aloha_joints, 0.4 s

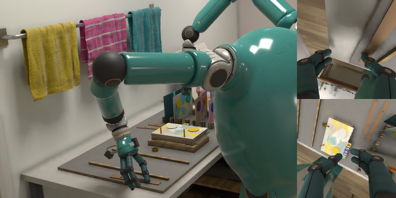R joints 140 34 -134 101 -18 39 -98, 408 -6 199, -9 24 -97, 70 -67 -23, 20, tips 0 -19 145, 12 18 146, -12 19 146. L joints 28 103 -57 124 -81 75 -30, 145 433 40, -48 -4 -87, 47 -85 -22, 74, tips 0 46 146, 12 -45 146, -12 -45 147. Torso joints 483. Base. Camera -927 1153 655, 78 -57 -26, -60 -80 -7
[0.484, 1.800, -0.999, 2.171, -1.421, 1.302, -0.517, 0.58, 0.000, 0.046, 0.146, 0.012, -0.045, 0.146, -0.012, -0.045, 0.147, 2.436, 0.592, -2.343, 1.770, -0.319, 0.684, -1.712, 0.16, 0.000, -0.019, 0.145, 0.012, 0.018, 0.146, -0.012, 0.019, 0.146, 0.483, 0.000, 0.000, 0.000]

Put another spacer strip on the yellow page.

[0.494, 1.792, -0.992, 2.072, -1.391, 1.337, -0.608, 0.58, 0.000, 0.046, 0.145, 0.012, -0.044, 0.146, -0.012, -0.044, 0.146, 2.384, 0.745, -2.264, 1.781, -0.660, 0.796, -2.129, 0.07, 0.000, -0.012, 0.144, 0.012, 0.011, 0.146, -0.012, 0.012, 0.145, 0.484, 0.000, 0.000, 0.000]
